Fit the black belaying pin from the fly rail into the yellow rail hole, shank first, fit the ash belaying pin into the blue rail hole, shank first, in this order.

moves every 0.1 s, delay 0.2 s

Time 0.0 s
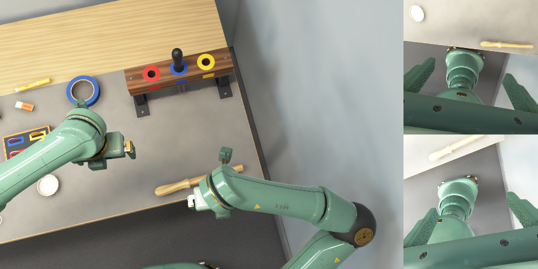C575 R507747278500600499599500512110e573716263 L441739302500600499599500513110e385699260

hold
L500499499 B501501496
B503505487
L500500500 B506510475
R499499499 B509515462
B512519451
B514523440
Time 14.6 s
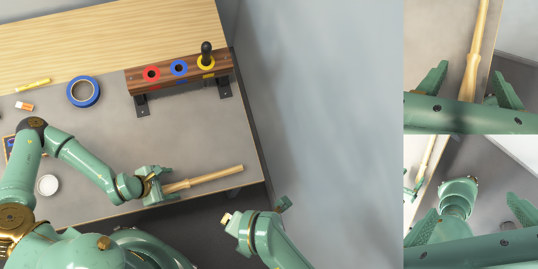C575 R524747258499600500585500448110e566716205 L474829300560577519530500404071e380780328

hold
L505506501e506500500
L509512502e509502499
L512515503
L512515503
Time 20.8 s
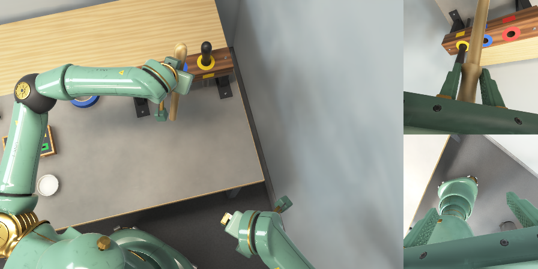C575 R524747258499600500585500448110e566716205 L482748360519587546408500539031e403721335

L501484518507516495500
L500489520507516495500
L499492522507516494500
L497496524507516494500
L496499526506516493500
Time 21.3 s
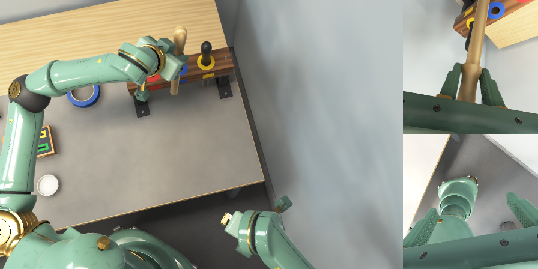C575 R524747258499600500585500448110e566716205 L482740371542577548425500566031e395730338

L496501526506515493500
L496503525506514494500
L497507518504511495500
L498510511502507497500
L499508505501503498500
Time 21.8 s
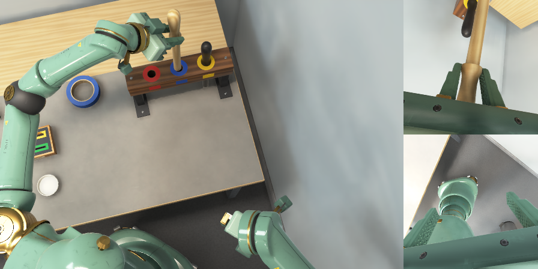C575 R524747258499600500585500448110e566716205 L481741384562567541445500583031e389741339

hold
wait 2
L499499499
hold
L499499499
hold
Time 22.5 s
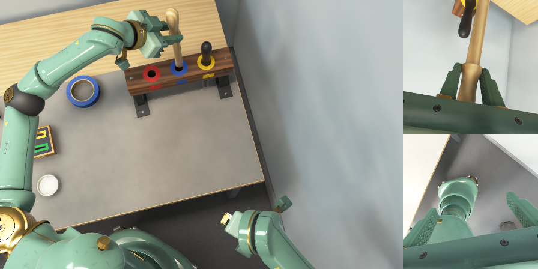C575 R524747258499600500585500448110e566716205 L480743385564566540447500585031e387743339

L499499499
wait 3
L500505499
L501510498500500501500
L500511499
L500509499
L500509499
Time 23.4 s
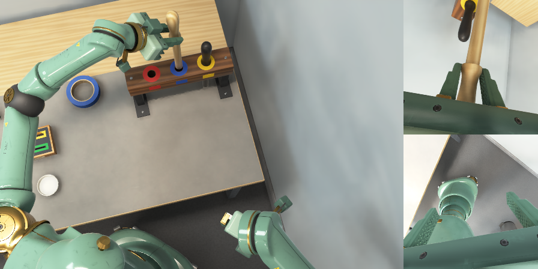C575 R524747258499600500585500448110e566716205 L480747385563566540447500585031e387744339

L500511499
L499517500
L499523500
L500532500
L500540500
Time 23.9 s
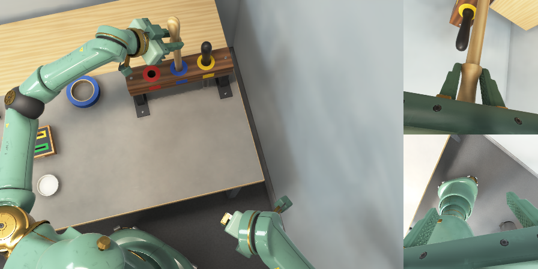C575 R524747258499600500585500448110e566716205 L480755385563566540447500585031e385749339

L500546500
L500547500
L500547500
L499545500
L499539499
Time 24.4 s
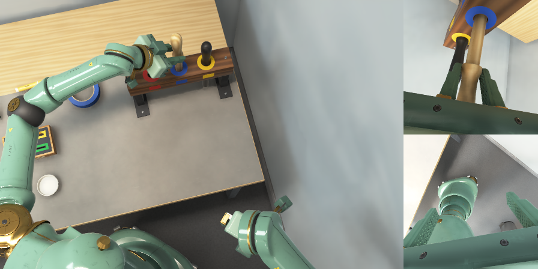C575 R524747258499600500585500448110e566716205 L481778385563566540447500585031e382761336

L499531499
L500523499
L500516499
L500508500
hold
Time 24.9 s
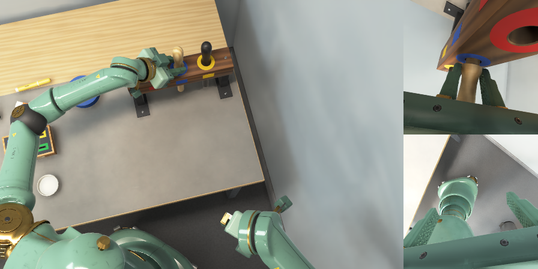C575 R524747258500600500585500448110e566716205 L480794385564566540447500585031e381769333

hold
L500501500500499500540
L500501500500499500540
L500501500500500500536
hold
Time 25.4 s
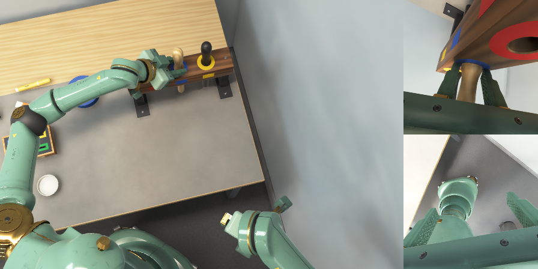C575 R524747258500600500585500448110e566716205 L480794385564566540447500585051e381769333

L497496500
L492488496
L485476491
L479465486
L475458484
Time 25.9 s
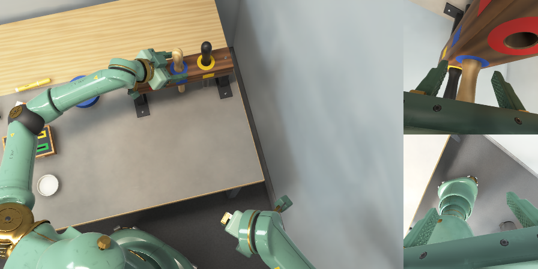C575 R524747258499600499585500448110e566716205 L478792384564566540447500585071e379768333

L473456483
L473456483
L473457483
L477463486
L483471489
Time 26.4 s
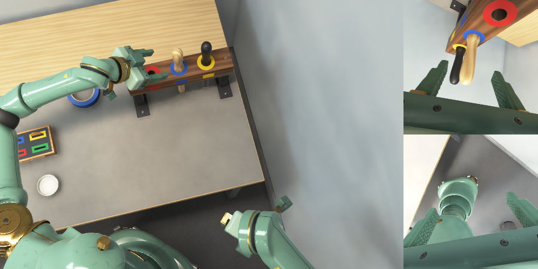C575 R524747258499600500585500448110e566716205 L464768375564566540447500584071e364756333

L490482493
hold
L499497499
hold
hold
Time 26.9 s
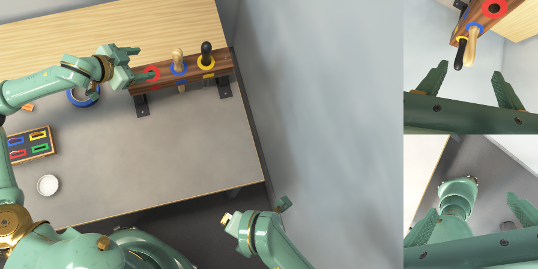C575 R524747258499600500585500448110e566716205 L459760372564566540447500585071e360752333

hold
hold
hold
hold
hold
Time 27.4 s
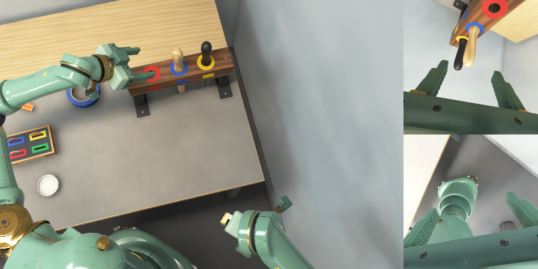C575 R524747258500600500585500448110e566716205 L459760372564566540447500585071e360752333

hold
hold
hold
hold
hold
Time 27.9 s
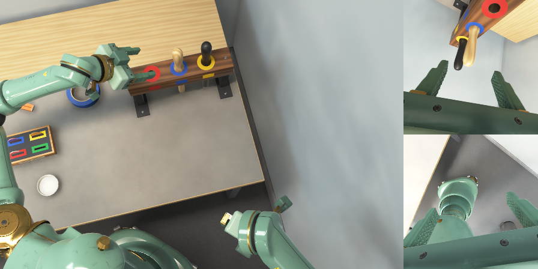C575 R524747258500600500585500448110e566716205 L459760372564566540447500585071e360752333

done
